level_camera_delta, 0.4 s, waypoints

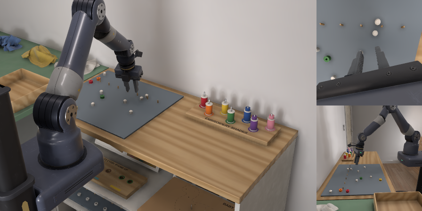R -140 926 1728, 9 97 22, 95 -1 -32, 31. Base. Camera 1009, -1 51 86, 100 3 0

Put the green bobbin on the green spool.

R362532553494475502500 B500500500
